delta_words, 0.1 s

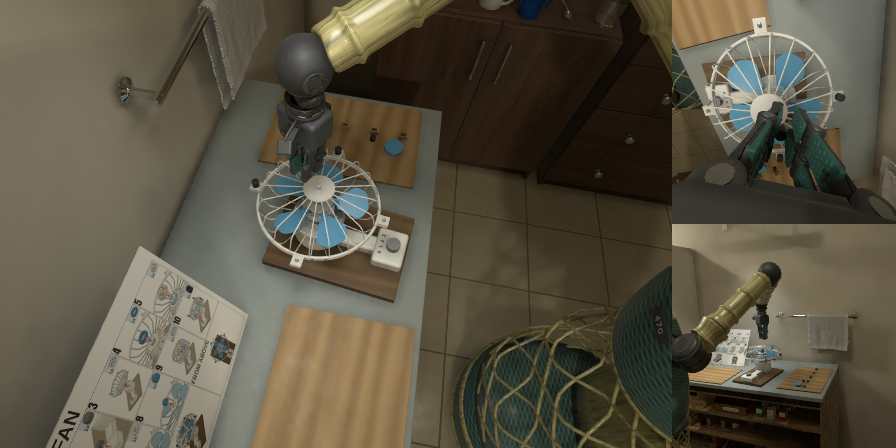R -29 670 518, 0 100 1, -77 -1 64, 15. Base. Camera 939, 3 86 50, 100 -4 0

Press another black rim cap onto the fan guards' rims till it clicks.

R left 8 up 8 near 53 tipnear 1 ccw 7 close 15 B500500500
